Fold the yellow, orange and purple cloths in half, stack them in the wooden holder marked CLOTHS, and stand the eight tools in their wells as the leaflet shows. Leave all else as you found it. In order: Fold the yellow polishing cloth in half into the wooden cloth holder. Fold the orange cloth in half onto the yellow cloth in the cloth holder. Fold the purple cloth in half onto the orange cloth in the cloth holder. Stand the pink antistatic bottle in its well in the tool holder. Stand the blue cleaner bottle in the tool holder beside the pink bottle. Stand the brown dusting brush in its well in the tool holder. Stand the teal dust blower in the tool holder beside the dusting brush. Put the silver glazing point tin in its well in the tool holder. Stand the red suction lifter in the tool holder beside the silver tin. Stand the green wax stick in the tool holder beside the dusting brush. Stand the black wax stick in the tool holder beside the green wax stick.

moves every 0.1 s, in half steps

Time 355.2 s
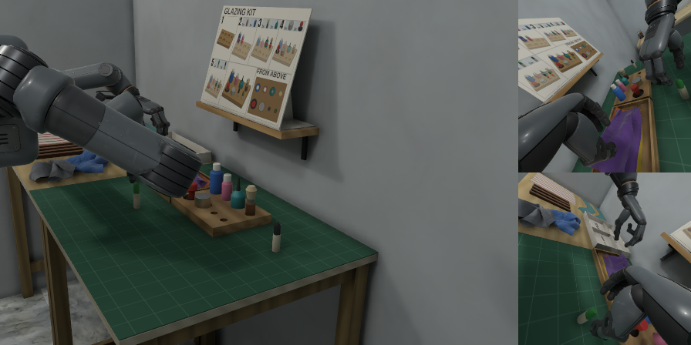C519 R422609559500600500515500599046t517515624i526578625m506578625r487540566e462570456 L422597615525597491410526535028t517476623i526431625m506431624r487460566e306567601

R494508497
hold
R500502500
hold
hold
R500506500t500503500i500497500m500497500
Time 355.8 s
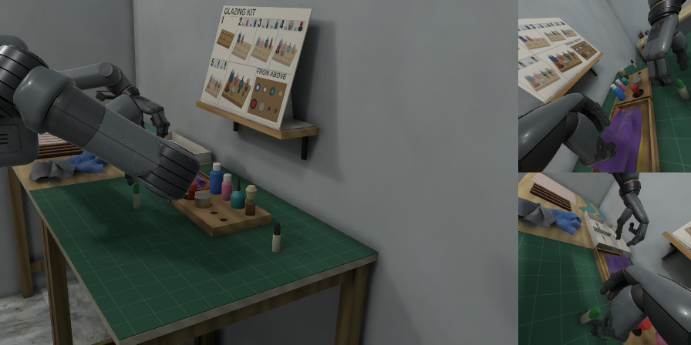C519 R421610559500600500516500599046t517515624i526578625m506578625r487540566e462571456 L422597615525597491410526535028t517476623i526431625m506431624r487460566e306567601

R500512500t500505500i500495500m500495500
R498518500m500495500
R500524500t500502500i500499500m500499500
R500526500t500506499i500498500m500497499r500500499
R498524500t499500500i500499500m500499500r500500501
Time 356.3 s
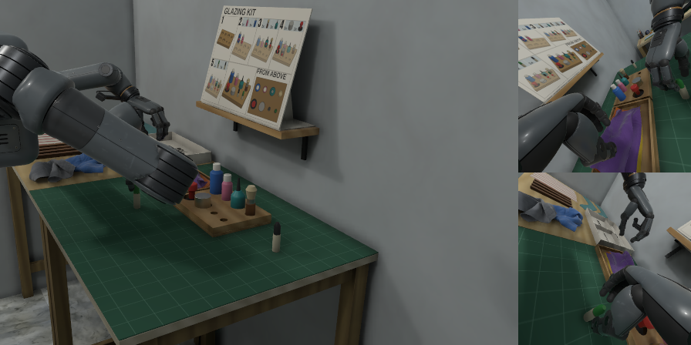C519 R421616559500600500516500599037t517520623i526574625m506574625r487540566e460573455 L422597615525597491410526535028t517476623i526431625m506431624r487460566e306567601

R500524500t500504500i500497500m500497500r500500499
R500526500t500499500i500499500m500500501r500500501e498504498
R500520500
R500512500i500501500m500501500
R500508500
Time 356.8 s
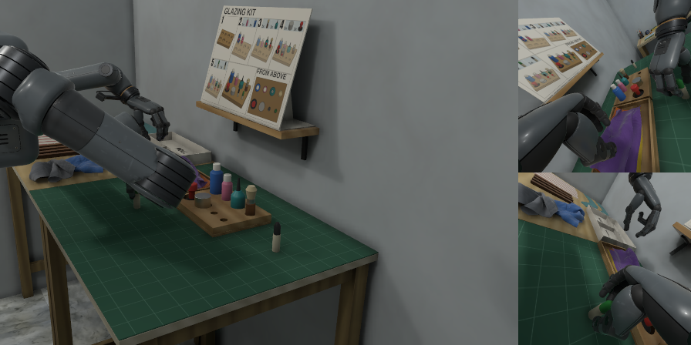C519 R421621559500600500516500599034t517521623i526572625m506572625r487540567e459575454 L422597615525597491410526535028t517476623i526431625m506431624r487460566e306567601

hold
hold
hold
Rt500504501i500495500m500494500
hold
Rt500504500m500494500
